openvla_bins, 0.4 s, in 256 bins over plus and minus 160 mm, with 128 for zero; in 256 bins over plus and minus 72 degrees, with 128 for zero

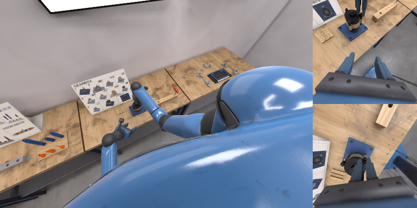R -136 -1 895, 0 51 86, 86 43 -26, 13. L -187 168 766, 27 -11 95, 91 36 -22, 60. Base. Camera 881, 0 -51 -86

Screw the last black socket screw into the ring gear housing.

128 128 128 128 84 54 36 128 128 128 128 128 128 162 128 128 128
